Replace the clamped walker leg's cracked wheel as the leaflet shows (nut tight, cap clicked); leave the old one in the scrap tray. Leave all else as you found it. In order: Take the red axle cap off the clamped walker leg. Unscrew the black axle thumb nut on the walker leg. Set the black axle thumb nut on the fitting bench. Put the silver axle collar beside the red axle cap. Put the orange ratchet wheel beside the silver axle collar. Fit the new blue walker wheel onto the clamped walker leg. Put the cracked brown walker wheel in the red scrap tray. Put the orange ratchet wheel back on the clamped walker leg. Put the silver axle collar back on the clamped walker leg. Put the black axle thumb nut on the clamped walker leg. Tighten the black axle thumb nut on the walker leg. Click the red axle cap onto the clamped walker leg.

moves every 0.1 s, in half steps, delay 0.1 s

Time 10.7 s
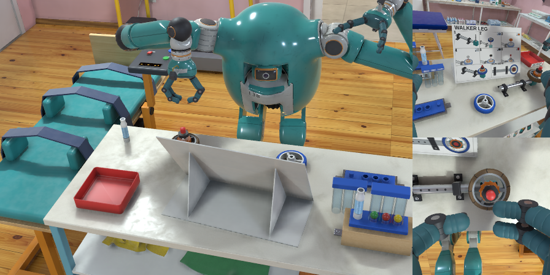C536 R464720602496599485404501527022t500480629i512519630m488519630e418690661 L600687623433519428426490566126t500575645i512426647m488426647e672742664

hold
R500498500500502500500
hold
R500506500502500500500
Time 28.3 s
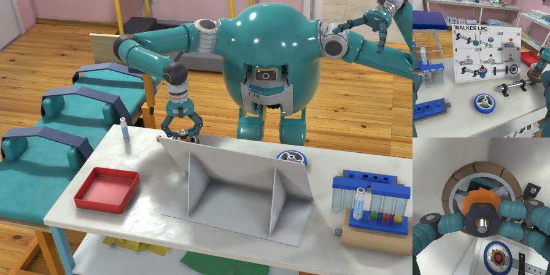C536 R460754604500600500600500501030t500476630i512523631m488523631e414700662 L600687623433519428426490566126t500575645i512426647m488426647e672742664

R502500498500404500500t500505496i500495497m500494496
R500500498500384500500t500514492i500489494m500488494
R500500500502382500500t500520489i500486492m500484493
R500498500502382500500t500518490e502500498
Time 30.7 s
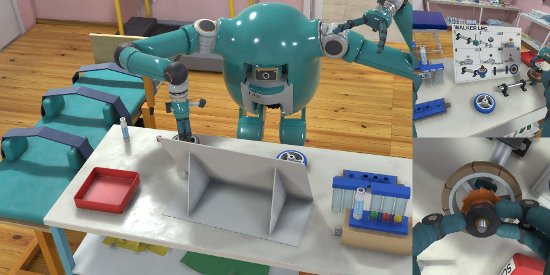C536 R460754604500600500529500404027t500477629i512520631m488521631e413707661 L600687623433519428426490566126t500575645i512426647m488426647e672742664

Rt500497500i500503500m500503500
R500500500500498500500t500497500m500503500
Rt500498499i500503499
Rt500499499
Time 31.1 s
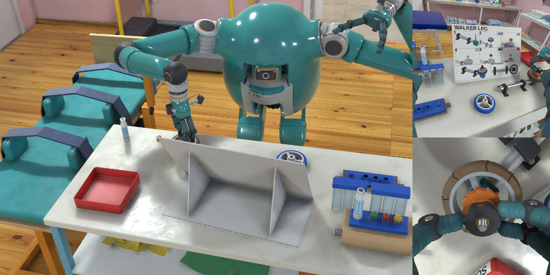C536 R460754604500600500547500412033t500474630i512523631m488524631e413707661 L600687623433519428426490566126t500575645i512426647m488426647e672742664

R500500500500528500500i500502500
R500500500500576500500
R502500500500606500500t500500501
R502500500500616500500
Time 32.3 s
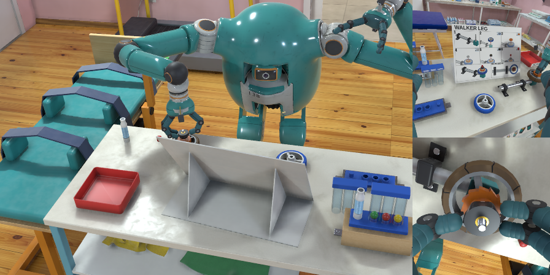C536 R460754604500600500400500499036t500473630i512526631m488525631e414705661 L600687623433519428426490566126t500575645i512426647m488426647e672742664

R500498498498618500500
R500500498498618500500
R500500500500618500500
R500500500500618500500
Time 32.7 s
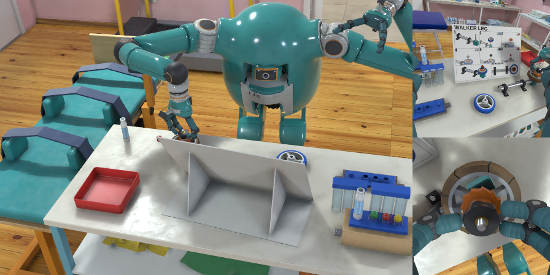C536 R460754603500600500437500578036t500473630i512526631m488525631e414704661 L600687623433519428426490566126t500575645i512426647m488426647e672742664

R500500500498618500500e500490502
R500500500498616500500
R500500500500616500500
R500500500500618500500
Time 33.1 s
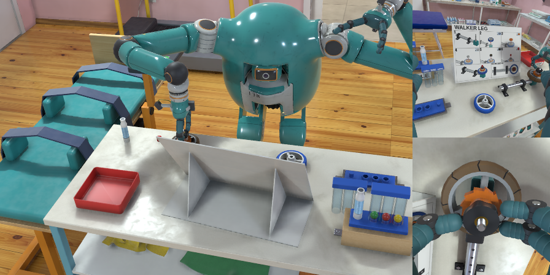C536 R460754603500600500521500598036t500473630i512526631m488525631e414702662 L600687623433519428426490566126t500575645i512426647m488426647e672742664

R500500500500618500500e500490502
R498500500500618500500
R498500500500618502500t500505500i500495500m500495500
R500500500500618502500
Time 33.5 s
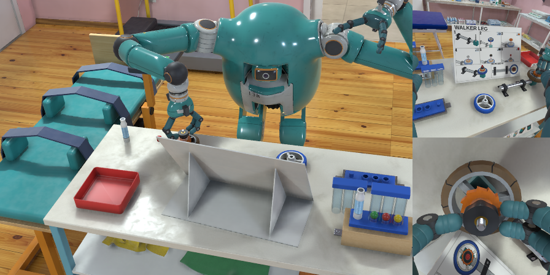C536 R460754603500600500590500544036t500473630i512526631m488525631e414701662 L600687623433519428426490566126t500575645i512426647m488426647e672742664

R500500500500564500500t500505500i500495500m500495500
R500500502500468498500t500499500i500495500m500499500e498494502
R500500502500404500500t500506496i500495497m500494497
R502500500500384500500t500513492i500489494m500488494
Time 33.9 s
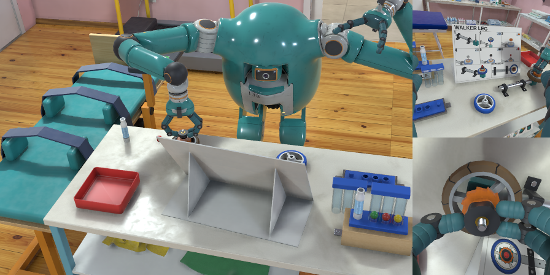C536 R460754603500600500600500509029t500476630i512522631m488522631e414700662 L600687623433519428426490566126t500575645i512426647m488426647e672742664

R500500500500382500500t500520488i500485491m500484491
R500498500500382500500t500518490i500486493m500485493
R500496500502382500500t500519490i500484493m500484492
R502496500502382500500e500498500
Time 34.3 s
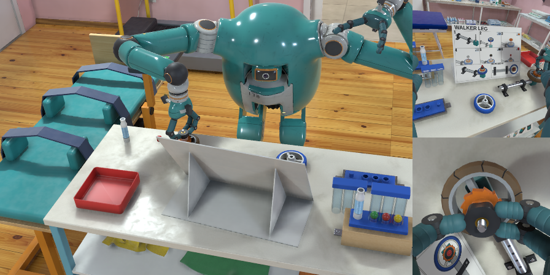C536 R460754603500600500556500583026t500478628i512520630m488520630e414702662 L600687623433519428426490566126t500575645i512426647m488426647e672742664

R502496502500382500500
R502496502500382498500
R500498502502382498500
R500498502500382500500t500517491i500485493
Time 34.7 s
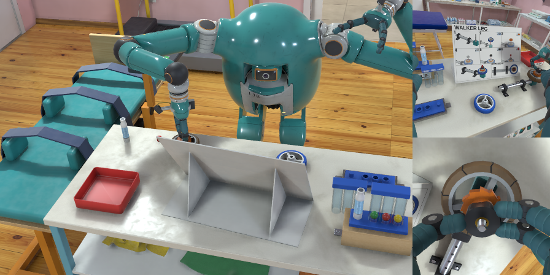C536 R460754603500600500471500596025t500478629i512520630m488520630e414703661 L600687623433519428426490566126t500575645i512426647m488426647e672742664

R500498502500382500500
R500498500500382500500m500485493
R500498500502382500500i500486493e500500500
R500498500502382500500t500516492
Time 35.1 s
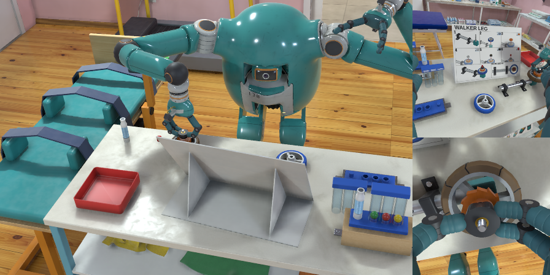C536 R460754603500600500407500536025t500478629i512520630m488520630e414705661 L600687623433519428426490566126t500575645i512426647m488426647e672742664

R500498500502382498500
R500498500500384498500
R500498500500384500500
R500498500500382500500e500500500
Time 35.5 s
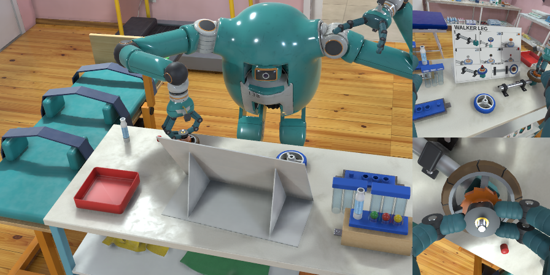C536 R460754604500600500413500450025t500478629i512520630m488520631e414706661 L600687623433519428426490566126t500575645i512426647m488426647e672742664

R500498500502382500500
R500498500502382500500
R500498500502382500500t500508496i500493497m500493497
R500498500500382500500t500500499i500499500m500499500
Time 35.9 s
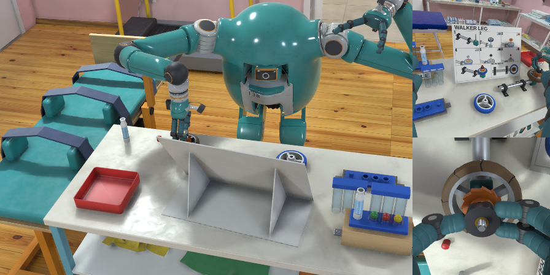C536 R460754604500600500485500401025t500478629i512520630m488520631e414707661 L600687623433519428426490566126t500575645i512426647m488426647e672742664

R500498500500408498500t500499500i500501500m500501500
R500498500502456500500t500498500i500503500m500503500
Rt500497500i500504500m500504500
R502500500t500497500
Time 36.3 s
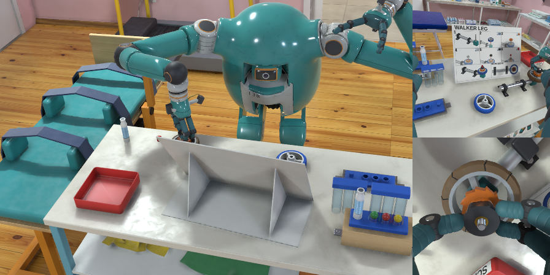C536 R460754603500600500547500412030t500475629i512522631m488522631e414708661 L600687623433519428426490566126t500575645i512426647m488426647e672742664

hold
Rt500499500i500502500m500502500
R500500500500508500500t500501500
R500500502500550500500t500501500e499488504
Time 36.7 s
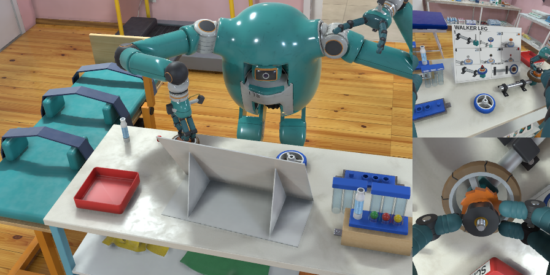C536 R460754603500600500547500412036t500472629i512525631m488525631e414708660 L600687623433519428426490566126t500575645i512426647m488426647e672742664

R500500502498594500500
R500500500498614500500m500500499
R500502500500618500500
R500500500500618500500
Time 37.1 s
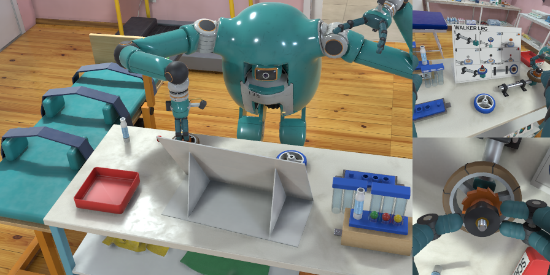C536 R460754604500600500489500401036t500473629i512526631m488526631e414707661 L600687623433519428426490566126t500575645i512426647m488426647e672742664

R500500500498618500500
R500500500498618500500e500488502
R500500500500616500500
R500498500500616500500
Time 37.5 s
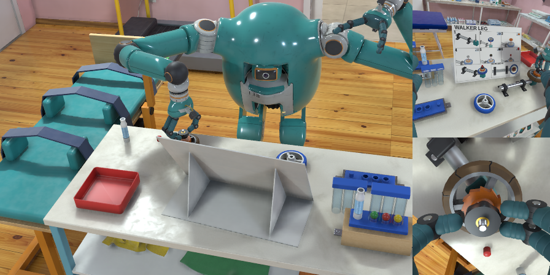C536 R460754604500600500416500446036t500473629i512526631m488525630e414706661 L600687623433519428426490566126t500575645i512426647m488426647e672742664

R500500500500618502500
R500500498500618502500
R500500498498618500500
R500500500498618500500e499490504
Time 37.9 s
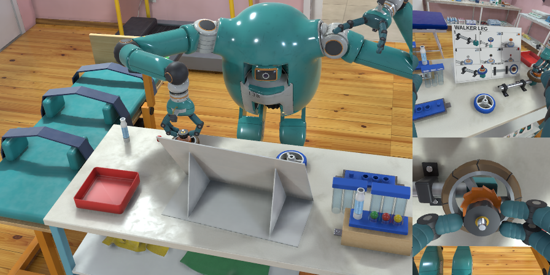C536 R460754603500600500405500532036t500473629i512526631m488525630e414705661 L600687623433519428426490566126t500575645i512426647m488426647e672742664

R500500500500618500500
R500500500500616500500
R500500500500616502500
R500500500498618502500e500490502
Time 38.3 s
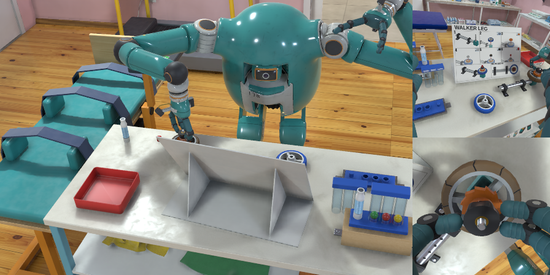C536 R460754603500600500466500594036t500473629i512526631m488525630e414703661 L600687623433519428426490566126t500575645i512426647m488426647e672742664

R500500500498618500500
R498500500500618500500
R498500500500618500500
R500500500498618500500e500490502
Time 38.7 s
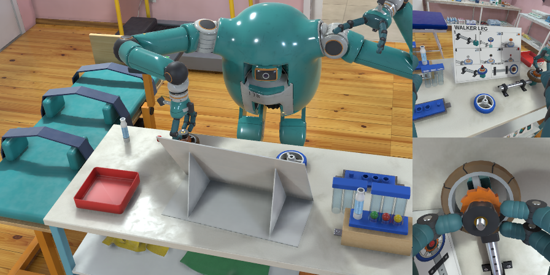C536 R460754603500600500552500585036t500473629i512526631m488525630e414702662 L600687623433519428426490566126t500575645i512426647m488426647e672742664

R500500500498618500500t500504500i500495500m500496500
R500500502500618500500t500505500m500495500
R500500500500600500500i500495500
R500500500500518500500t500498500i500495500m500495500
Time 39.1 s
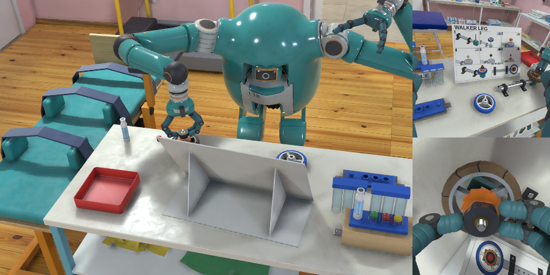C536 R460754604500600500599500512031t500475630i512523631m488523630e414701662 L600687623433519428426490566126t500575645i512426647m488426647e672742664

R502500500500430500500t500502498i500497498m500497499e500498500
R500500500502390500500t500510494i500491495m500492496
R500498500502382500500t500518490i500487492m500488493
R500498500500382500500t500519490i500486493m500486493
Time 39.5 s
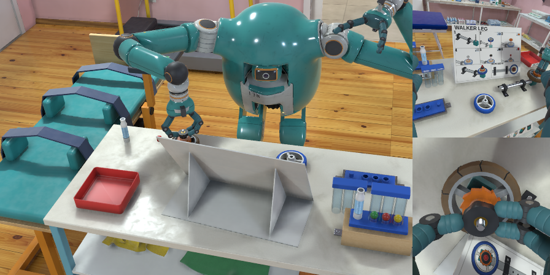C536 R460754603500600500592500540027t500476629i512520630m488520630e414701662 L600687623433519428426490566126t500575645i512426647m488426647e672742664

R500498500500382500500t500519490i500484492m500484492
R502496500500382500500e500500500
R502496502500382500500
R502496502502382500500
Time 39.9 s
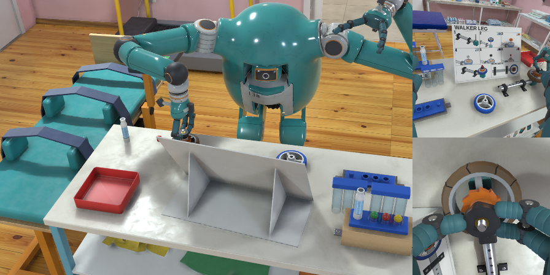C536 R460754603500600500526500597025t500478628i512520630m488520630e414702662 L600687623433519428426490566126t500575645i512426647m488426647e672742664

R502498502502382500500
R502496502500382498500t500517491i500485493m500485493
R500496502500382498500
R500498502502382500500m500486493e500498500
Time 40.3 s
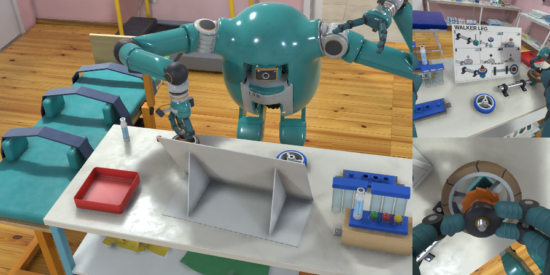C536 R460754603500600500441500581025t500478629i512520630m488520630e414704661 L600687623433519428426490566126t500575645i512426647m488426647e672742664

R500498502502382500500t500516492i500486494
R500498502500382500500t500515492
R500498502500382500500t500515493i500487494m500487493
R500498502502382500500
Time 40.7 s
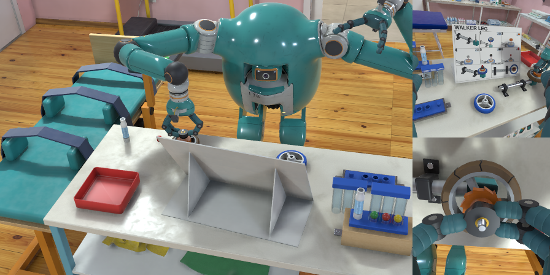C536 R460754603500600500400500504025t500478629i512520630m488519630e414705661 L600687623433519428426490566126t500575645i512426647m488426647e672742664

R500498500502382500500t500514493
R500498500500384498500e500502500
R500498500500382498500
R500498500502382500500
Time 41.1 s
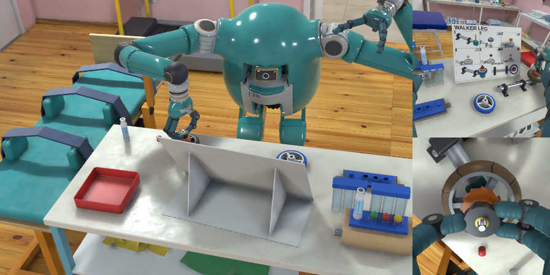C536 R460754604500600500434500424025t500478629i512520630m488520630e414706661 L600687623433519428426490566126t500575645i512426647m488426647e672742664

R500498500502382500500t500511495i500490496m500490495
R500498500500382500500t500504499i500497499m500497499
R500498500500390500500t500499500i500501500m500501500e500498500
R500498500502432500500t500498500i500502500m500502500
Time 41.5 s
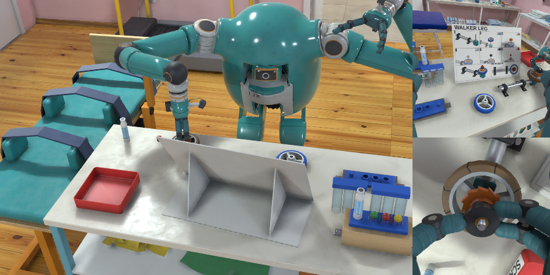C536 R460754604500600500518500402026t500477629i512520631m488520631e413708661 L600687623433519428426490566126t500575645i512426647m488426647e672742664

Rt500497500i500503500m500503500
R500500500500496500500t500496500i500504500m500504500
hold
Rt500499500m500503500
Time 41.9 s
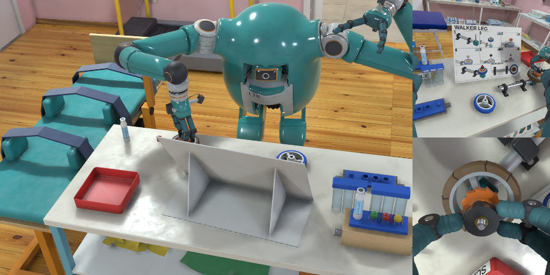C536 R460753603500600500547500412032t500474629i512523631m488523631e414707661 L600687623433519428426490566126t500575645i512426647m488426647e672742664

R500500500500510500500
R500500500500548500500
R500500500500590500500
R500500500500610502500
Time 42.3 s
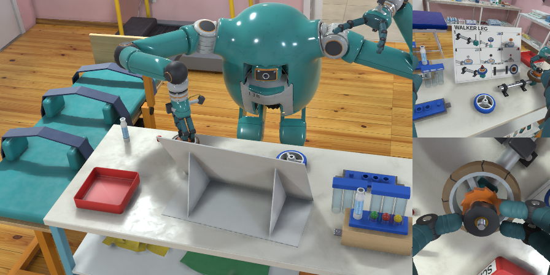C536 R460753603500600500533500406036t500473629i512525631m488526631e414707661 L600687623433519428426490566126t500575645i512426647m488426647e672742664

R500500500498614502500
R500500500498614500500e500490502
R500500500498612500500
R500500500500612500500
